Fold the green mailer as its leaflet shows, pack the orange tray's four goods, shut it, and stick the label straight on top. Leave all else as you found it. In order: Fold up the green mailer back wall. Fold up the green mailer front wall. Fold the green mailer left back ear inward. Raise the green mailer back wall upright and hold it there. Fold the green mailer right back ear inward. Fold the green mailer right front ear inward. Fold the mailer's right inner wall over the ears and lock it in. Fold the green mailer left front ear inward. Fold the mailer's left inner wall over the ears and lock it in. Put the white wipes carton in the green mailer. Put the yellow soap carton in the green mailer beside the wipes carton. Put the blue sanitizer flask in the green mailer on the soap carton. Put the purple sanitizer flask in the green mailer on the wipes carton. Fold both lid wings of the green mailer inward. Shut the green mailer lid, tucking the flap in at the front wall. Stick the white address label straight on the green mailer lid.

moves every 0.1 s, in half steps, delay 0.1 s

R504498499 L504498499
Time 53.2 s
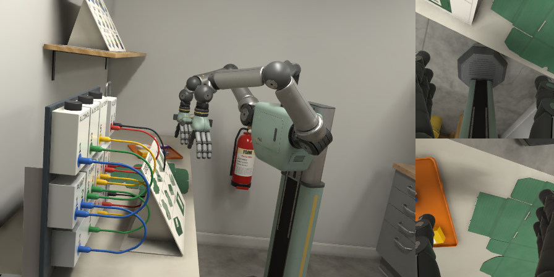C512 R479614753501600500543500410126t500425645i523574647m500574647r477574647e535519796 L501596632500600500457500590126t500576645i523426647m500426647r477426647e564509591

R502494500 L504496499
R502484500e496488499 L502486500e496488503
R504472499e496474499 L502472500e496474503
R504462499e496462499 L504462499e498464500
R504452499e497456496 L506452499e498458502
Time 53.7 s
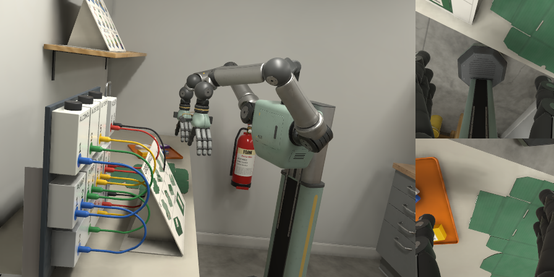C512 R479609753501600500543500410126t500425645i523574647m500574647r477574647e536514796 L501591632500600500457500590126t500576645i523426647m500426647r477426647e564504591

R502444498e499452496 L504446497e501454504
R502450498e497456496 L502452498e499456504
R504454499e498458498 L502456500e499460504
R504458499e498460498 L502458500e496462503
R504460499e496462499 L504460499e498462500
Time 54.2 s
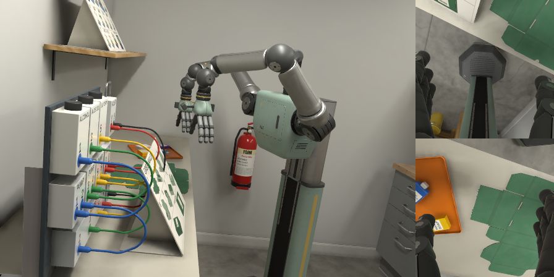C512 R479596753501600500543500410126t500425645i523574647m500574647r477574647e536501795 L501578632500600500457500590126t500576645i523426647m500426647r477426647e565492592

R504460499e496460499 L504460497e498460500
R502458500e496458499 L504458497e498460502
R502458500e496460499 L504460499e496462503
R504456499e496460499 L504458499e496462503
R504458499e496460499 L504458499e496462503
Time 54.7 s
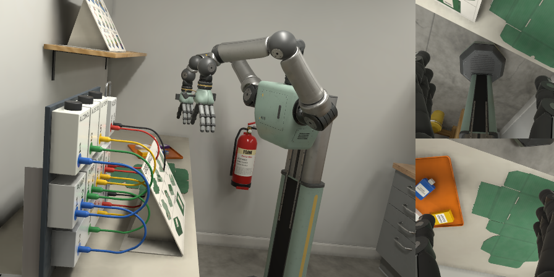C512 R479585753501600500543500410126t500425645i523574647m500574647r477574647e536490795 L501566632500600500457500590126t500576645i523426647m500426647r477426647e565481592

R504458499e496460499 L502458500e496462503
R504458499e496460499 L502458500e496460503
R504462497e494460499 L504464499e496462501
R504474497e490468500 L504474497e494468499
R502486500e492482499 L504486497
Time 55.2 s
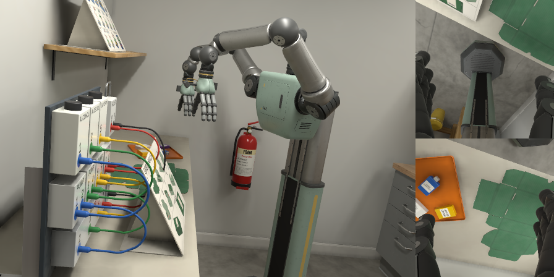C512 R479575753501600500543500410126t500425645i523574647m500574647r477574647e536480795 L501557632500600500457500590126t500576645i523426647m500426647r477426647e564470591

hold
hold
hold
hold
hold
B499497494
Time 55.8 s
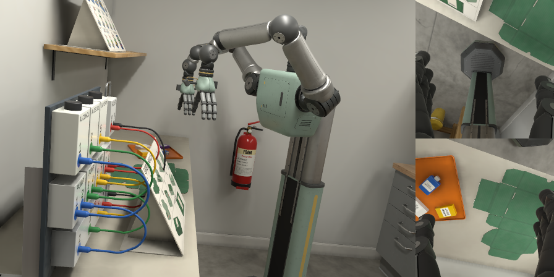C512 R478575753501600500543500410126t500425645i523574647m500574647r477574647e535479796 L501556632500600500457500590126t500576645i523426647m500426647r477426647e564469591

B495490481
B491481465
B487474450
L503496516 B484469439
B482466435
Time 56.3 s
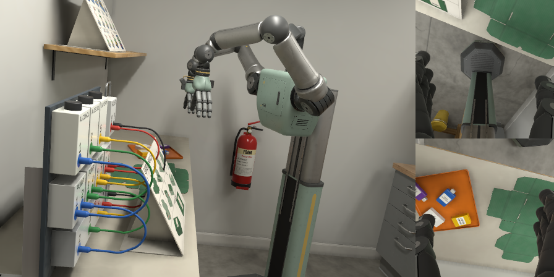C512 R486574772501600501534501406126t500425645i523574647m500574647r477574647e547479810 L496556649500600501466499594126t500576645i523426647m500426647r477426647e555469604

B482465434
B483469439
B486473446
R503494488 B489479459
B494488475
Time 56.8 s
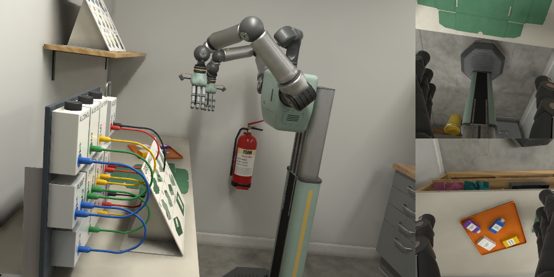C512 R512575821501600500511499401126t500425645i523574647m500574647r477574647e580479841 L493556699500600500489500599126t500576645i523426647m500426647r477426647e540469639

hold
hold
hold
hold
hold
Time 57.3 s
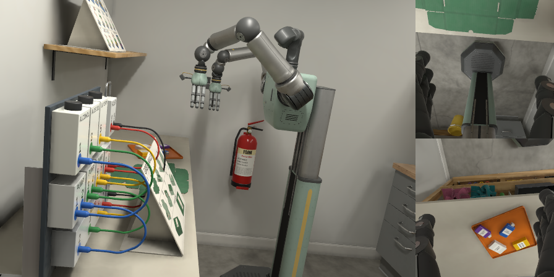C512 R517575826501600500506500400126t500425645i523574647m500574647r477574647e586479846 L493557705500600500493500600126t500576645i523426647m500426647r477426647e538469645

hold
hold
hold
hold
hold
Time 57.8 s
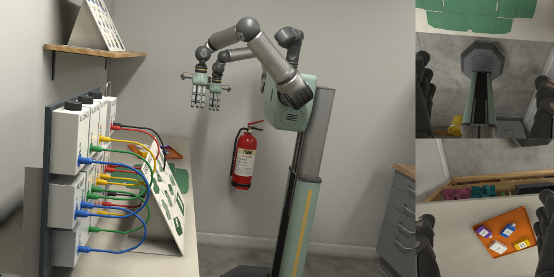C512 R518575828501600500506500400126t500425645i523574647m500574647r477574647e587479846 L494556707500600500493500600126t500576645i523426647m500426647r477426647e538469646

E504500
E524497
E555493
E586490
E605487
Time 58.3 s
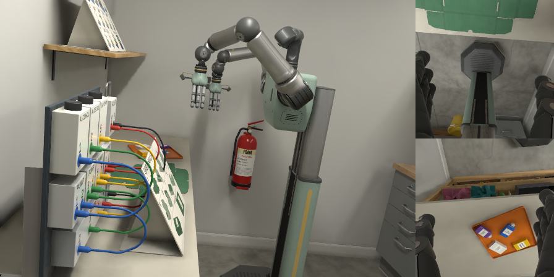C512 R518575827501600500506500400126t500425645i523574647m500574647r477574647e586479846 L494556707500600500493500600126t500576645i523426647m500426647r477426647e538469645

E606487
E586490
E553494
hold
hold
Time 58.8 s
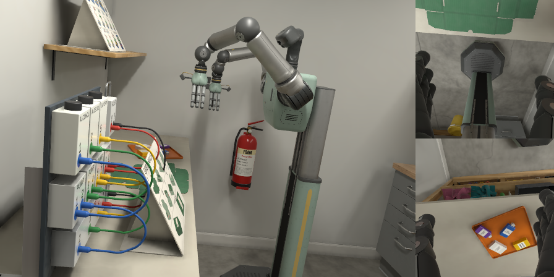C512 R518575827501600500506500400126t500425645i523574647m500574647r477574647e586479846 L494556707500600500493500600126t500576645i523426647m500426647r477426647e538469645

hold
hold
hold
hold
L470522470500486500500t500498500i500502500m500502500r500502500
L437546439500472500500t500495500i500505500m500505500r500505500
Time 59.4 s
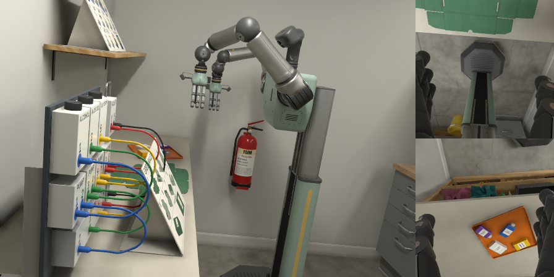C512 R518575827501600500506500400126t500425645i523574647m500574647r477574647e586479846 L491558705500600500489500599126t500575645i523427647m500427647r477427647e537471645

L422556426500468500500t500495500i500505500m500505500r500505500
L424554426500468500500t500496500i500504500m500504500r500504500
L425554428500468502500t500496500i500503500m500503500r500503500
L427552430500470502500t500493502i500504501m500504501r500504501
L427552430500468502500t500501500i500501500m500501500r500501500
